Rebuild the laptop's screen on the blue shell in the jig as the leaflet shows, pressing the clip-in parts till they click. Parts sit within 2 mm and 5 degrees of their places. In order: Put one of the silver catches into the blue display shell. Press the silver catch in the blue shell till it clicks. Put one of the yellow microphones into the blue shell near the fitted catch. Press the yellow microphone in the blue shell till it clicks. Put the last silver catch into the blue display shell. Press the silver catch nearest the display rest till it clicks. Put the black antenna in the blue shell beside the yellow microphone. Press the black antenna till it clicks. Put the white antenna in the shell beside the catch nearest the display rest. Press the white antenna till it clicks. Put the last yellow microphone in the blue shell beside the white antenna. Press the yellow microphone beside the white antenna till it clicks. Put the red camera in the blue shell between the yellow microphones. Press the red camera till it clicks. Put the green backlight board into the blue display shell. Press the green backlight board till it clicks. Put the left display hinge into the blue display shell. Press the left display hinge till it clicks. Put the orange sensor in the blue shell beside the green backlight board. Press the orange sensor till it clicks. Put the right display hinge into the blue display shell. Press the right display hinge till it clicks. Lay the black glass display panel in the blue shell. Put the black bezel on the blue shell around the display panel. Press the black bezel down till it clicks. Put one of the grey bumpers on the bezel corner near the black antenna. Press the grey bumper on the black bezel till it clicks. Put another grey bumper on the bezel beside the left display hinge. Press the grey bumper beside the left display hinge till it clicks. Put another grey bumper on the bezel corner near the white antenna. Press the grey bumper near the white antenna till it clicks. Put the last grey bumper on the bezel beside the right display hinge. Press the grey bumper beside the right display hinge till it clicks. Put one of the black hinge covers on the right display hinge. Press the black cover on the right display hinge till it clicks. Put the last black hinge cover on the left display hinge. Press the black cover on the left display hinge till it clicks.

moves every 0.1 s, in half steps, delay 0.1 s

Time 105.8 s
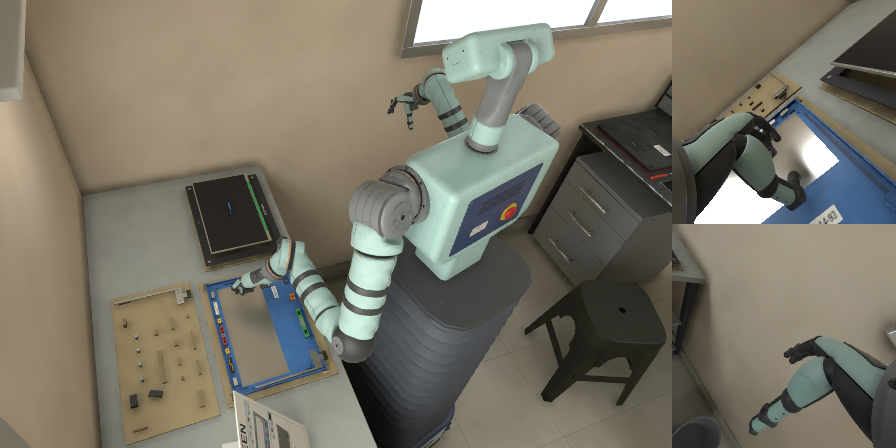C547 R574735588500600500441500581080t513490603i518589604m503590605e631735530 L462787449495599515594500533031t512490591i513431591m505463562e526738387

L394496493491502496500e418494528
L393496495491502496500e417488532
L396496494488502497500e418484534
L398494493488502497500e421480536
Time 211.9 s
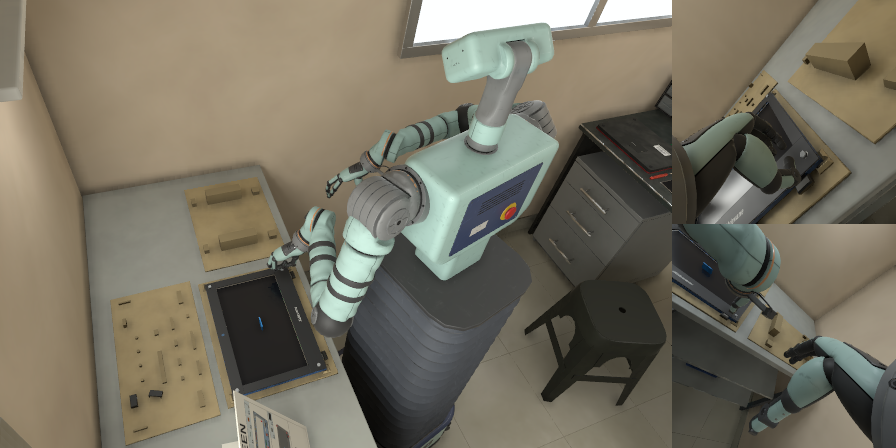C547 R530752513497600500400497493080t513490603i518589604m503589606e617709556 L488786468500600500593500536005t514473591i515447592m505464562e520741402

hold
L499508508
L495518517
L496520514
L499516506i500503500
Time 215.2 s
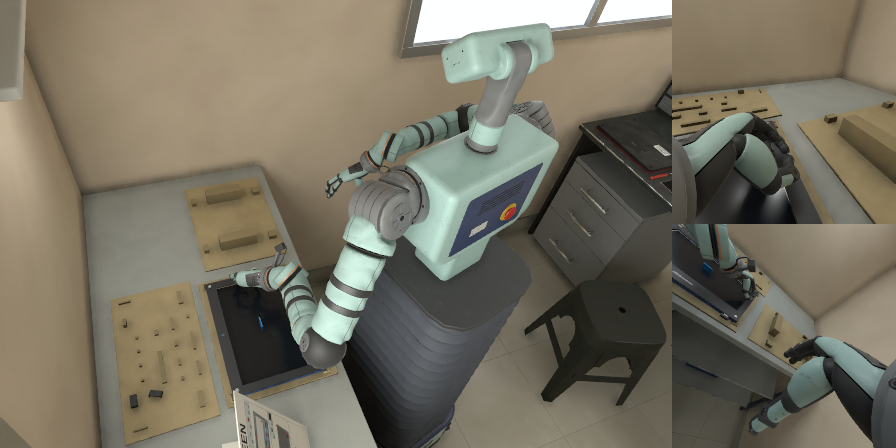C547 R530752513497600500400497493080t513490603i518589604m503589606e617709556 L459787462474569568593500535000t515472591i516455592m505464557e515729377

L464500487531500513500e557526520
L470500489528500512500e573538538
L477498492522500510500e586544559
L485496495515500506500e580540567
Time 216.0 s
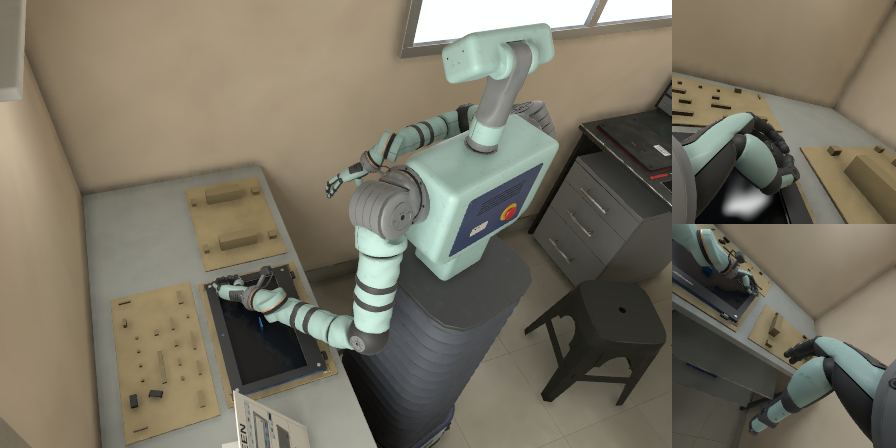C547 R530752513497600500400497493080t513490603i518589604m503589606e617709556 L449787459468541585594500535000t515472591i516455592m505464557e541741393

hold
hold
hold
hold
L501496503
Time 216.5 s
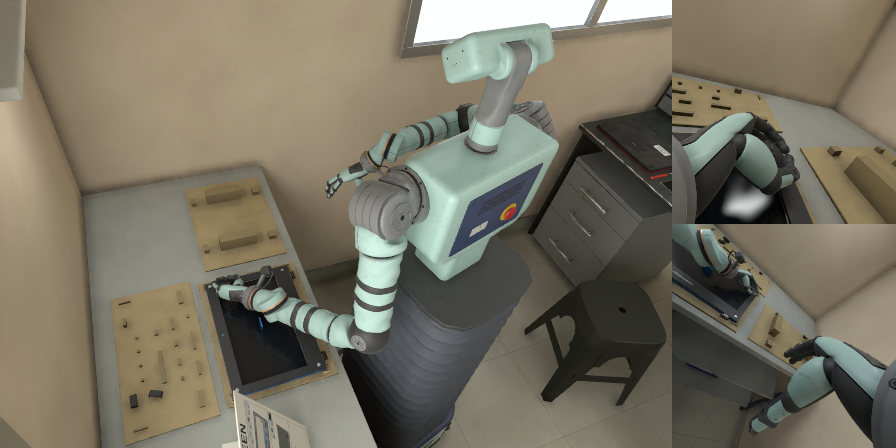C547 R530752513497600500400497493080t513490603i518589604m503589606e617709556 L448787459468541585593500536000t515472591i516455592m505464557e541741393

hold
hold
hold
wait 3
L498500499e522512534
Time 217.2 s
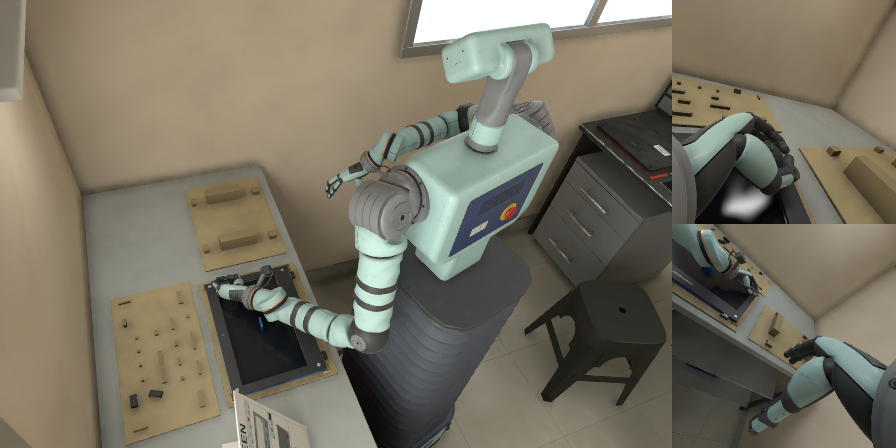C547 R530752513497600500400497493080t513490603i518589604m503589606e617709556 L448787459468541585593500535000t515472591i516455592m505464557e540741393

L501508498e542518570
L507512499
L507510499i500502499
L503504499t500499500i500501500
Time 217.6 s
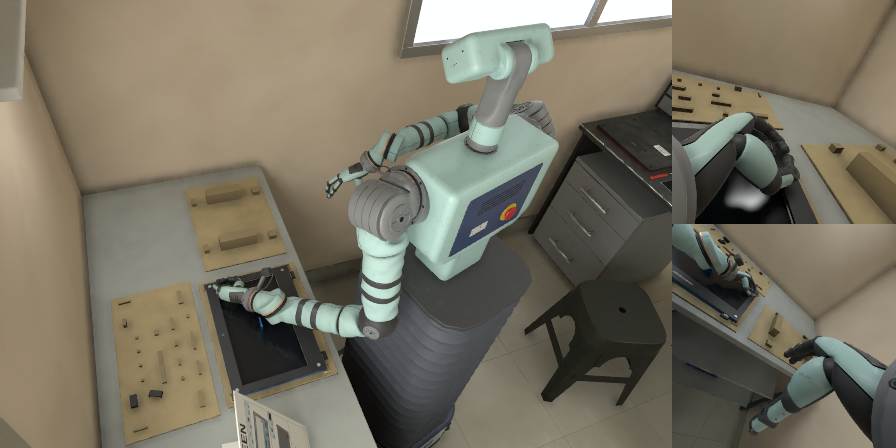C547 R530752513497600500400497493080t513490603i518589604m503589606e617709556 L449789459468541585594500535000t515472591i516455592m505464557e547743405

Lt500501500i500499500
Lt500502500e496498494
L501498498t500503500i500497500
Lt500507500i499491499m500500502
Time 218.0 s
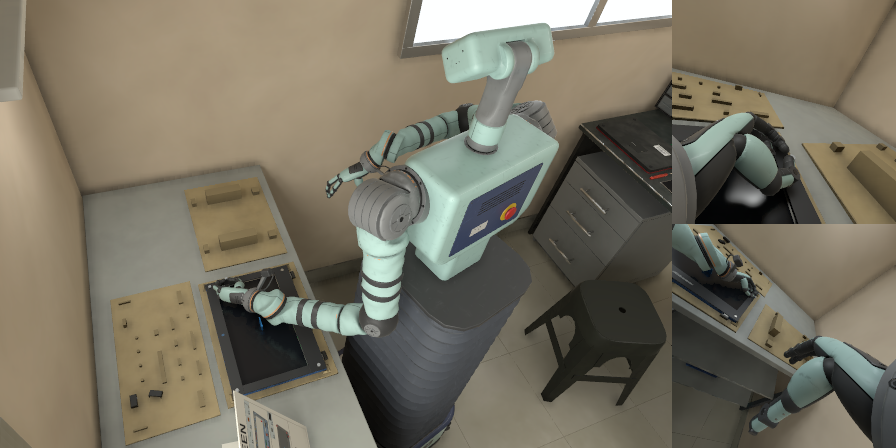C547 R530752513497600500400497493080t513490603i518589604m503589606e617709556 L448790459468541585593500535002t515473591i516454592m505464557e547743405

Lt499508501i498489500m500500503
Lt500504500m500500502
Li499496500m500500503
Lm500500503
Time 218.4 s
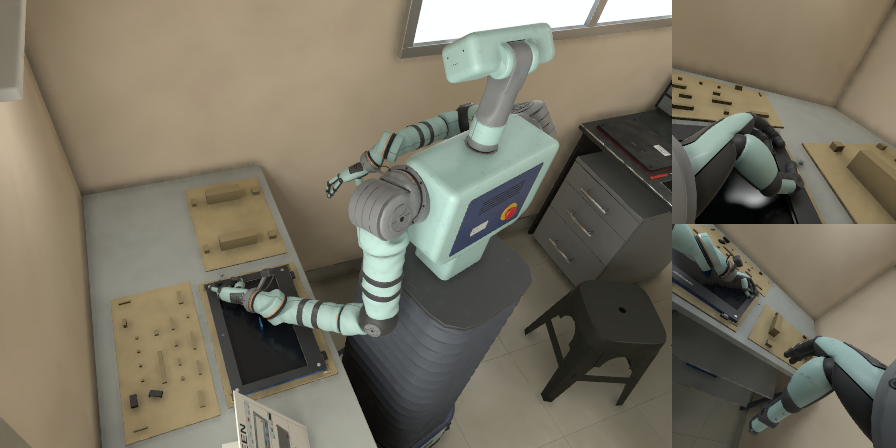C547 R530752513497600500400497493080t513490603i518589604m503589606e617709556 L449790459468541585593500536013t514479591i514443592m505464560e547743405

Lm500500503
L501496498m500499503
L502488490e493494466
L503478484t500497500i500503500e483486434
L500472485498500499500t500498499i500502499m500500499e457476407
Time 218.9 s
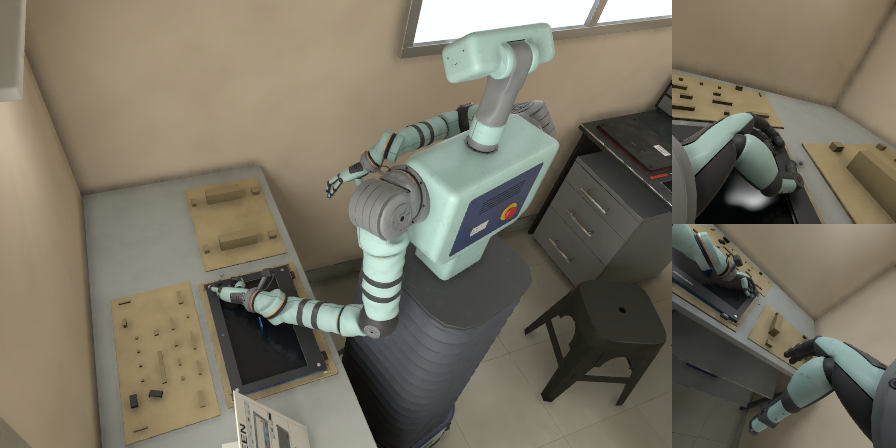C547 R530752513497600500400497493080t513490603i518589604m503589606e617709556 L449788458467541585593500536013t515479591i514443592m505464563e545742398

L504478486493500497500t500497499i501503499m500500497e431462392
L508488491483500493500t500497500i500503500m500500499e419454404
L508492492474500491500t500499500i500502500m500500499e426458433
L504492495468500488500m500500501e441466459
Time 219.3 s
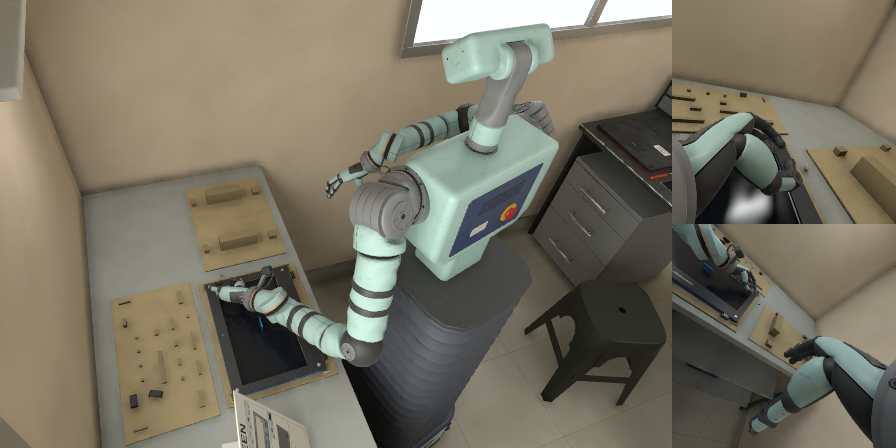C547 R530752512497600500400497493080t513490603i518589604m503589606e617709556 L450785455468547582593500536009t515476590i515446591m506464561e533735382

L503490499465500485500i500501500e453476478
L503488499465502485500t500499499i500502499m500500499e456480485
L504488500465502485500t500501500i500500501m499500500e454484491
L503488499465500485500t500498500i500502500m500500499e457488499
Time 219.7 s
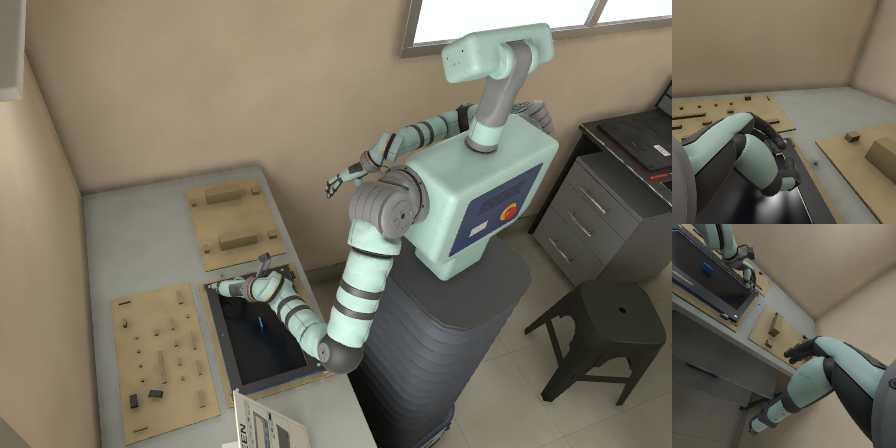C547 R530752513497600500400497493080t513490603i518589604m503589606e617709556 L450784454475572565593500536007t515475590i515448591m505464561e520729375

L503490497467500486500t500499501i500500501m500500501e462492508
L503488499466500488500t500498500i500502499e468496514
L503490499466500488500t500499500i500499500e473504521
L503490499470500489500e478506521
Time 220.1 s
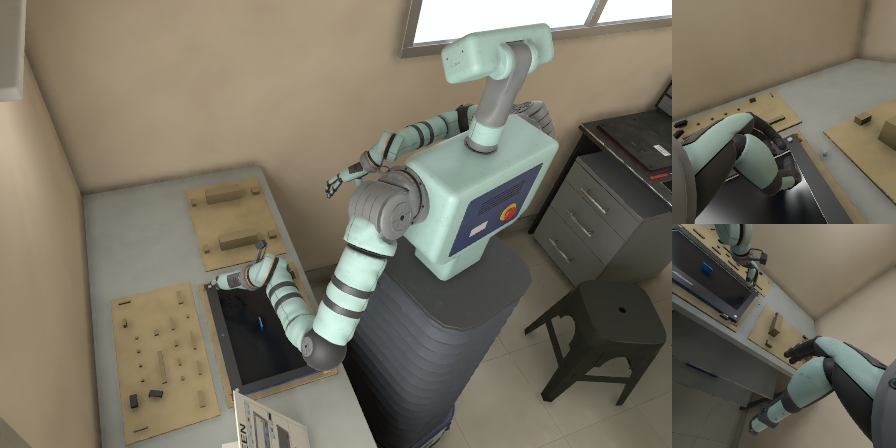C547 R530752513497600500400497493080t513490603i518589604m503589606e617709556 L451783453482587547593500536006t515474590i515448592m505464562e514728377

L503492499475500492500
L503494499483500493500
L502494501491500496500
hold
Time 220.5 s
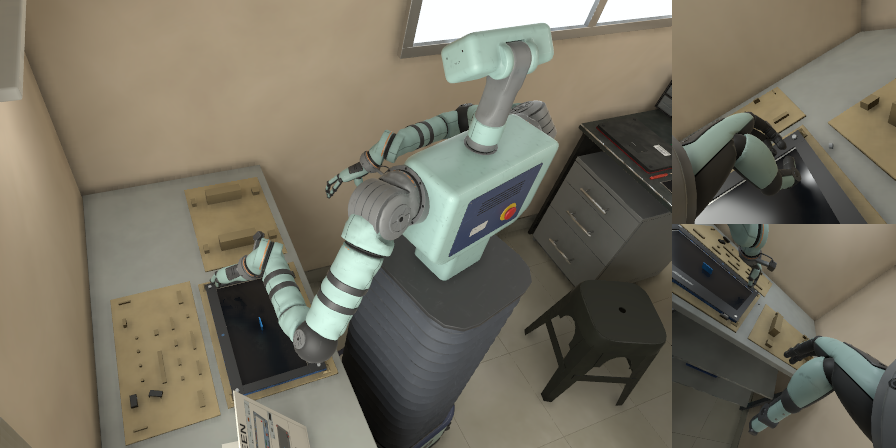C547 R530752513497600500400497493080t513490603i518589604m503589606e617709556 L451783452489595529593500535006t515474590i515447591m505464562e510729381

hold
L503496499
hold
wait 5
L499498506494500498500t499506500i499495500
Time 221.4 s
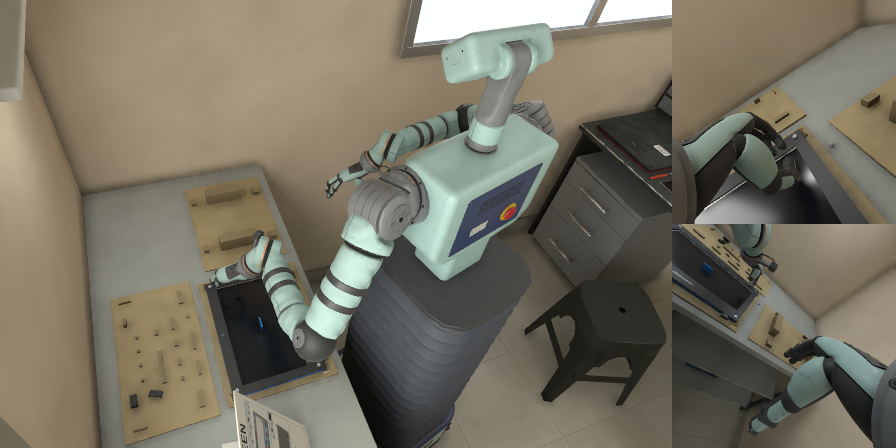C547 R530752513497600500400497493080t513490603i518589604m503589606e617709556 L451783452490595528593500536006t515474590i515447591m505464562e510730381

L495500515491500496500
L493504527485500495500
L489508536479500493500
L487508540475500492500
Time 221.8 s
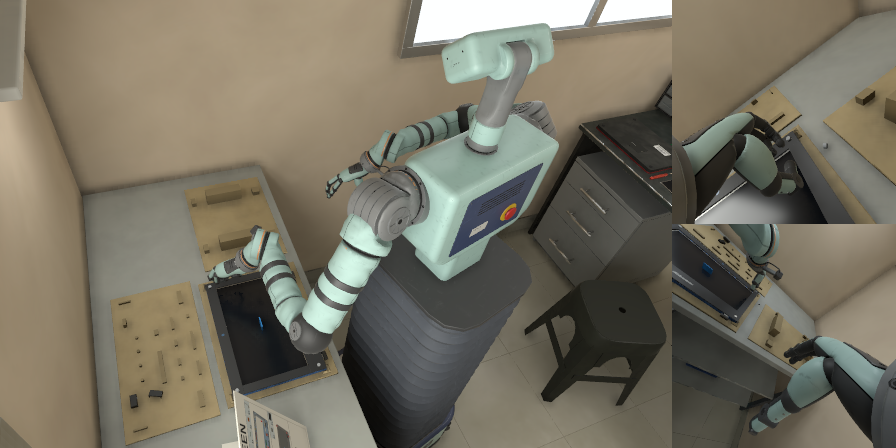C547 R530752513497600500400497493080t513490603i518589604m503589606e617709556 L449784457494598517593500536014t514479590i514442592m505464562e507733391

L488506538474500491500
L491506531480500491500e478510560
L495506522485500494500e483504545
L498508514e490502528
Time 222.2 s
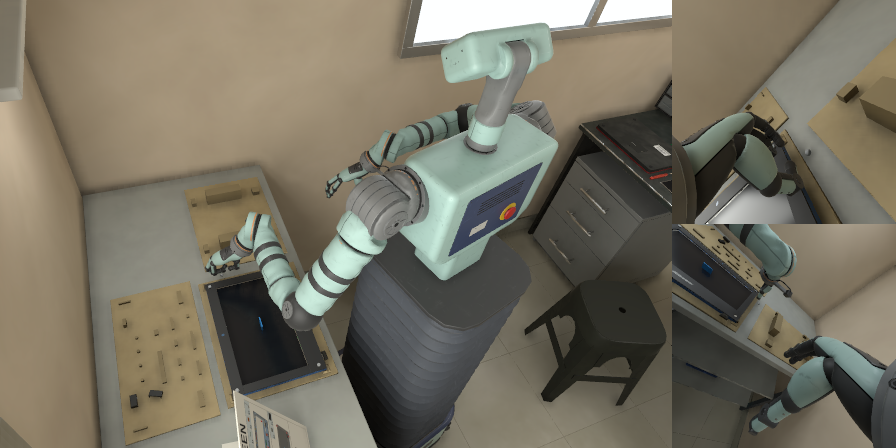C547 R530752513497600500400497493080t513490603i518589604m503589606e617709556 L447787463500600503593499536014t514479590i514442592m505464562e503736402

L500508509
L501504503500500500500
hold
hold
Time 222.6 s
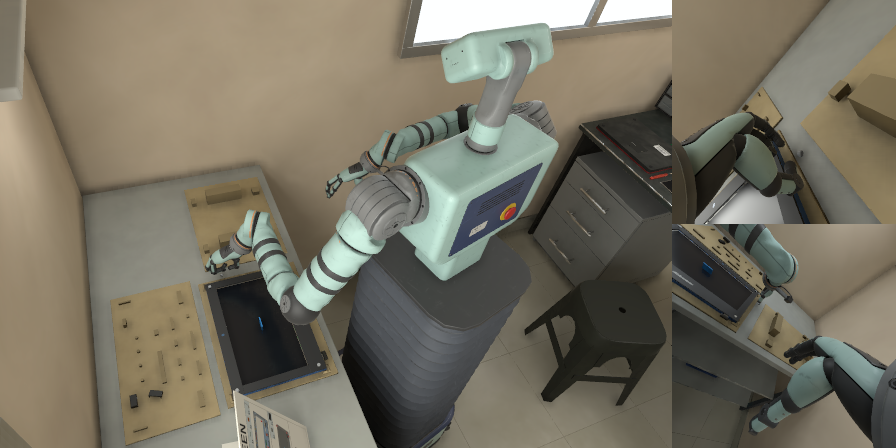C547 R530752513497600500400497493080t513490603i518589604m503589606e617709556 L447789465501600500593499536014t514479590i514442592m505464562e502736406

hold
hold
hold
L501498498
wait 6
L503510499
L505524498
L505526498
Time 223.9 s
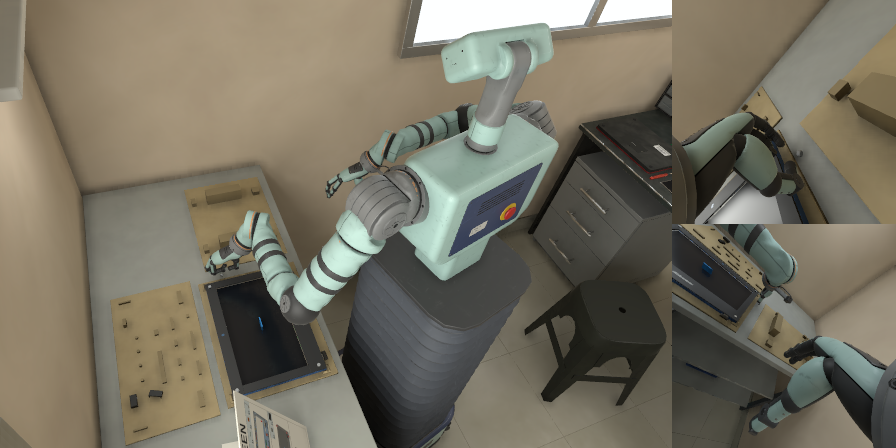C547 R530752513497600500400497493080t513490603i518589604m503589606e617709556 L447790465501600500593499536014t514479590i514442592m505464562e502736406

L505522498
L508510501
L511502505
L510498507
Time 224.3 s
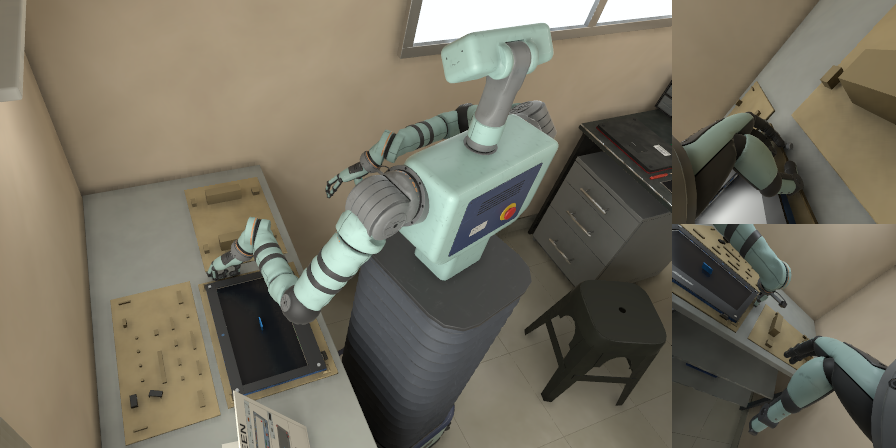C547 R530752513497600500400497493080t513490603i518589604m503589606e617709556 L448795465501600500593499536014t514479590i514442592m505464562e503736407

L508496508
L506494507
L504492506
L497482501
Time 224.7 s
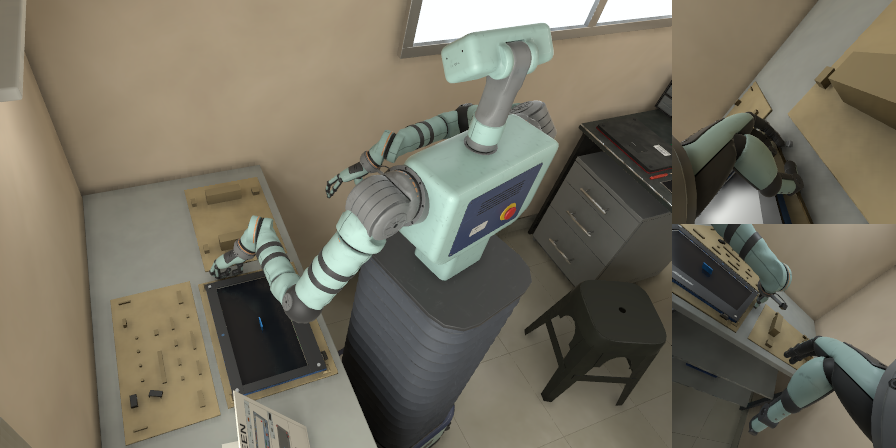C547 R530752513497600500400497493080t513490603i518589604m503589606e617709556 L449795466501600500593499536014t514479590i514442592m505464562e503737408

L492472494t501498500i501503500
L487472490t501495500i501505500e488492493
L488480493
L493488497
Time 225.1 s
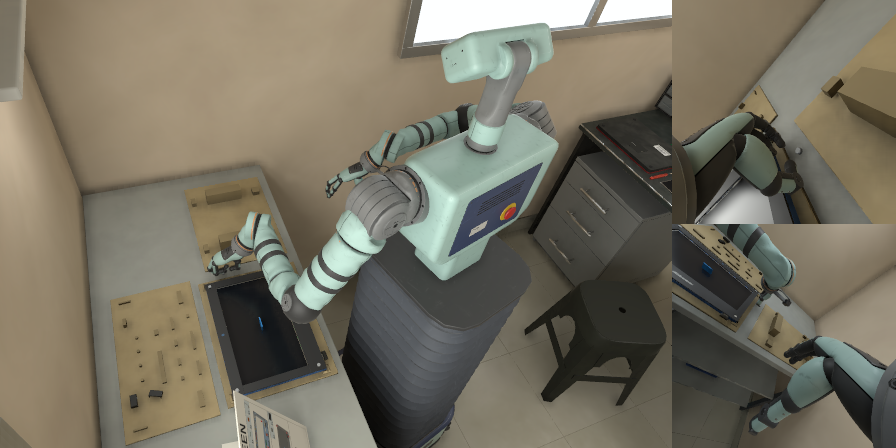C547 R530752513497600500400497493080t513490603i518589604m503589606e617709556 L447791466501600500593499536011t514478590i515445592m505464562e502736407

Lt500501500
Lt500501499i500502499m500500499
Lt500501500i500501500m500499500
Li500501500
Lt500499501i500499501m500500501
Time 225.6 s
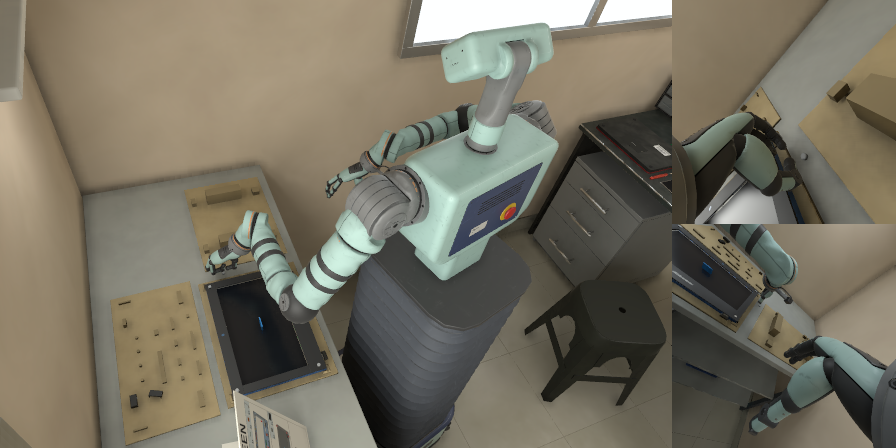C547 R530752513497600500400497493080t513490603i518589604m503589606e617709556 L446790465501600500593499536008t515476590i515448591m505463562e501736407

Lt500499500i500501500
Lt500498500i500499500
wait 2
L499512506
L498524514
L499522513i500501500
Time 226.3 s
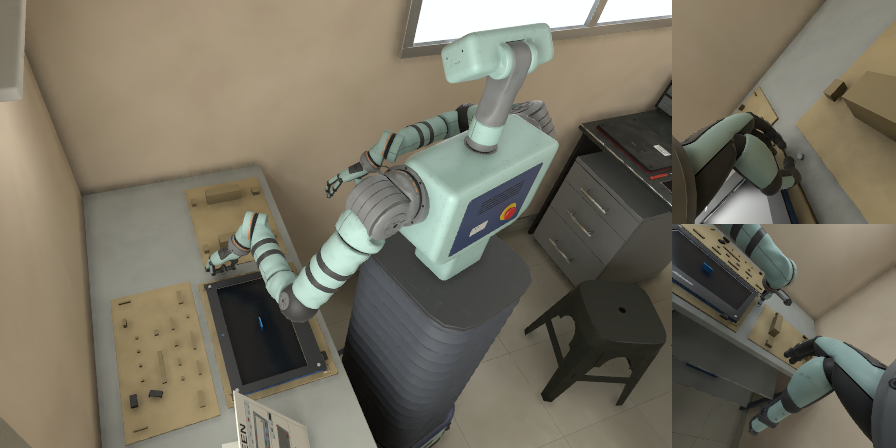C547 R530752513497600500400497493080t513490603i518589604m503589606e617709556 L446792467501600500593499536006t515474590i515447592m505463563e501736408

L500516504t500499500i500503500
L502508501t500496500i500505500
L503502499i500505500
Li501505500
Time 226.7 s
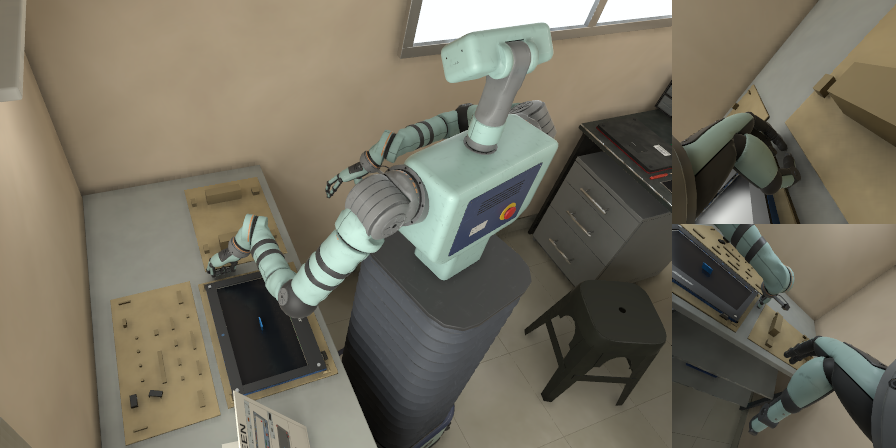C547 R530752513497600500400497493080t513490603i518589604m503589606e617709556 L445796468501600500593499536001t515471591i515451592m505463563e501736411

Lt500497500i501505500
L502498501t500501499i500501499
L502498501t500499498i500502498m500500498
Lm500500497
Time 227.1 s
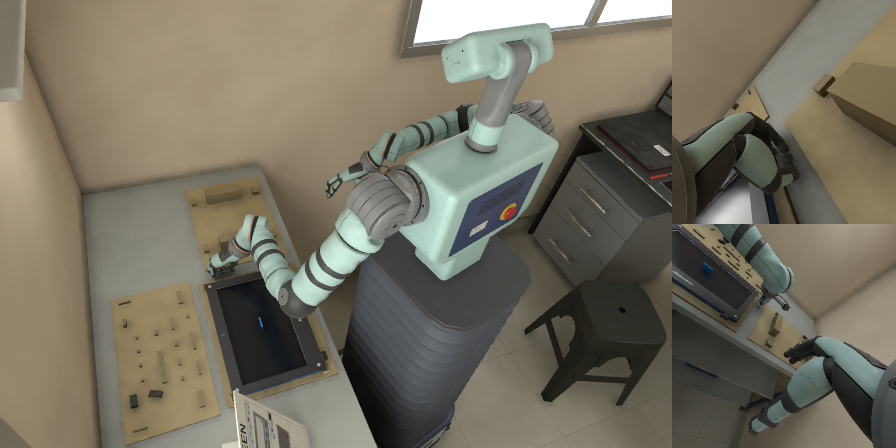C547 R530752513497600500400497493080t513490603i518589604m503589606e617709556 L445796468501600500593499536000t515471590i516453591m505463562e501736411

Lt500497499
Lm500500497
hold
L503494499m500500498
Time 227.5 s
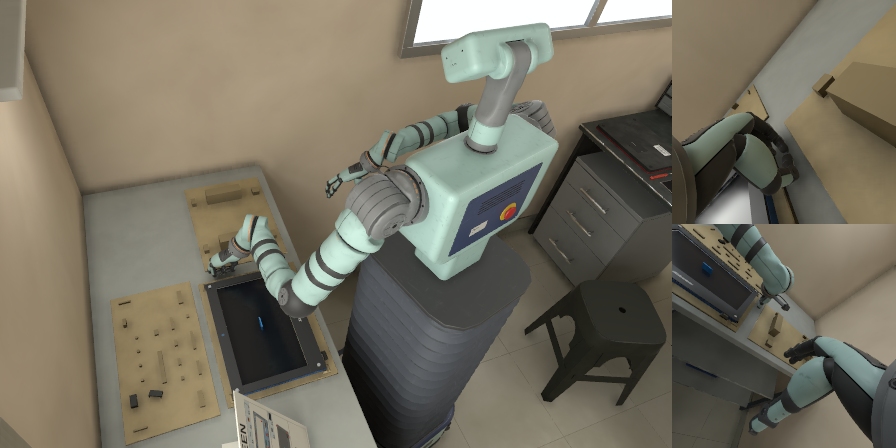C547 R530752513497600500400497493080t513490603i518589604m503589606e617709556 L445796468501600500593499536000t514471590i516453591m505463559e501736411

L503484499
L504470500
L515454500e506502492
L534446502
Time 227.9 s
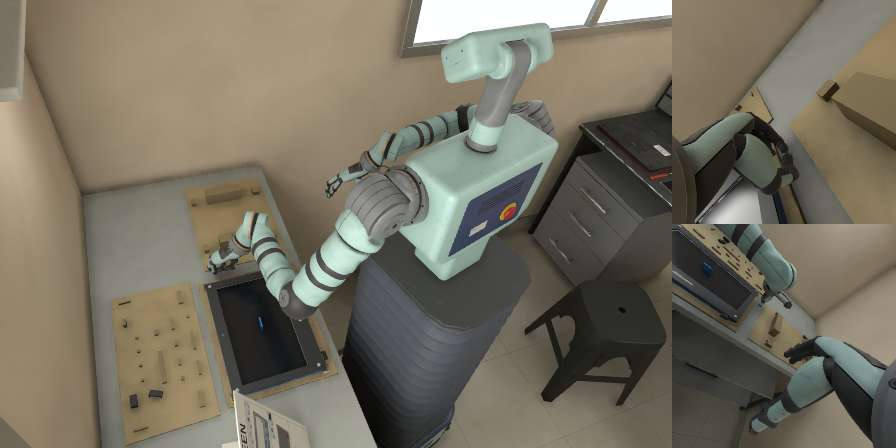C547 R530752513497600500400497493080t513490603i518589604m503589606e617709556 L446791468501600500593499536000t514470590i516453591m505463558e501736410

L564462504
L586484507
L597494507e561522496
L598498505e561518496
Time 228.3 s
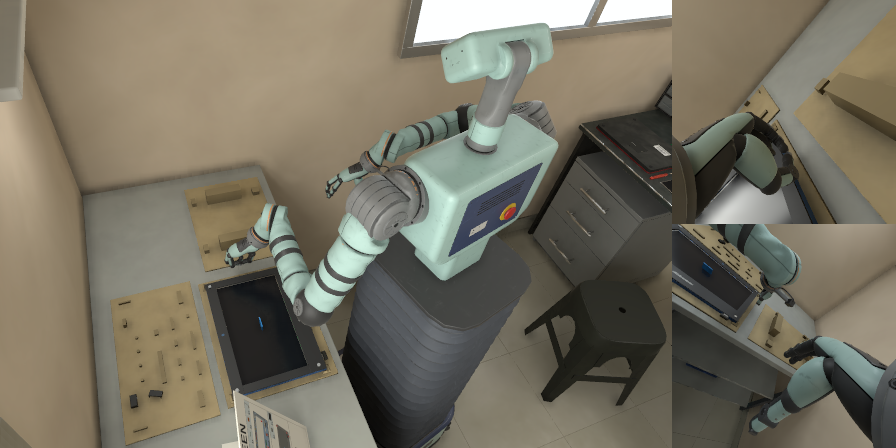C547 R530752513497600500400497493080t513490603i518589604m503589606e617709556 L463785469500600501593499536000t514470590i516453591m505463558e513741408

L593498506e561516500
L588500508e558514501
L574502506e549510502
L559504506e539506501
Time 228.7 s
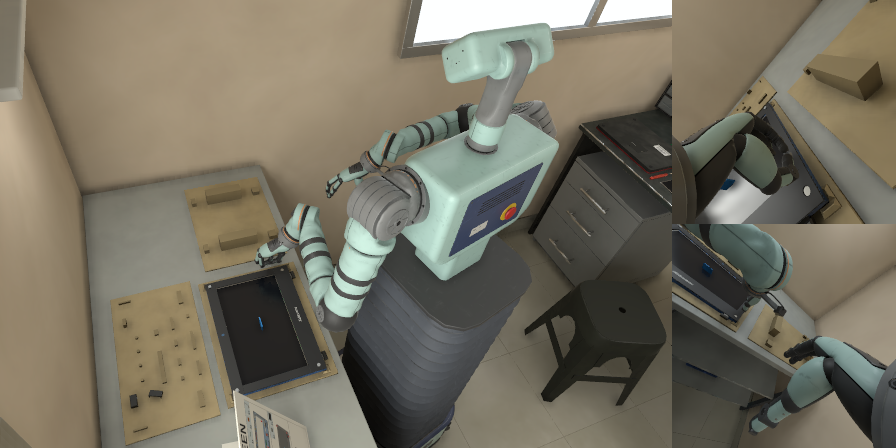C547 R530752513497600500400497493080t513490603i518589604m503589606e617709556 L480785471500600501593500536000t514470590i516453591m505463558e523743407

L536510502
L515512500
L505508498
hold
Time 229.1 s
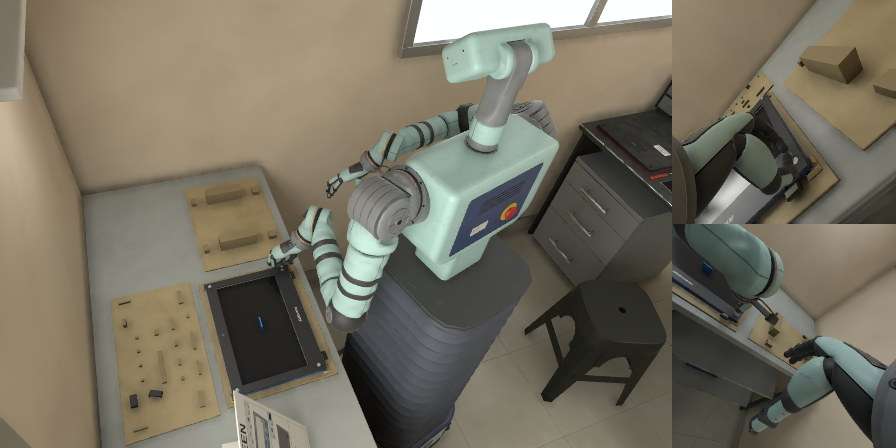C547 R530752513497600500400497493080t513490603i518589604m503589606e617709556 L487788471500600500593500536000t514470590i516453591m505463558e528744407

hold
hold
L503496499
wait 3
L501502498
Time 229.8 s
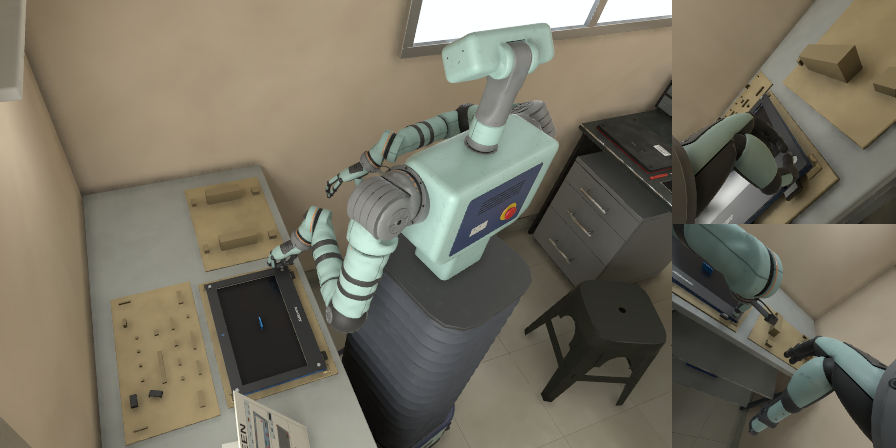C547 R530752513497600500400497493080t513490603i518589604m503589606e617709556 L487788471501600500593499536000t514470590i516453591m505463558e528744407

L503508497
L503508497
L502506496t501499500i500502500
L501502498i500501500
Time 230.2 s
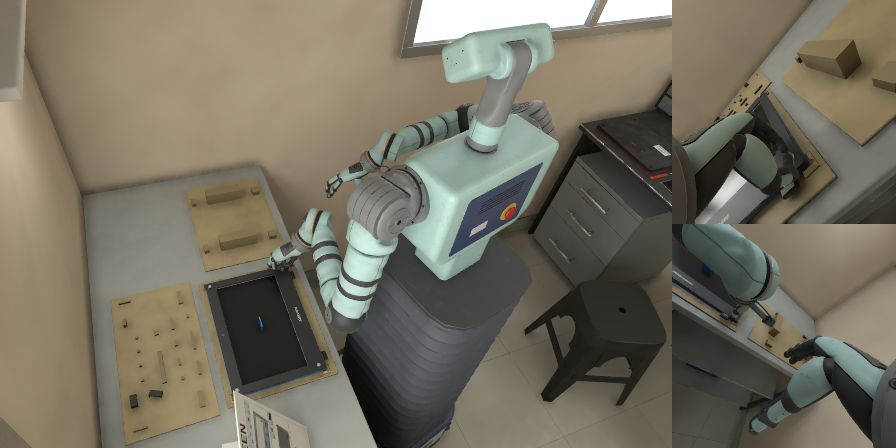C547 R530752513497600500400497493080t513490603i518589604m503589606e617709556 L487790471501600500593499536000t515470590i516453591m505463558e528744407

L503500499t500501500i500499500
Li500498500
L501498498t500503500i500497500
Li500495500m500500502
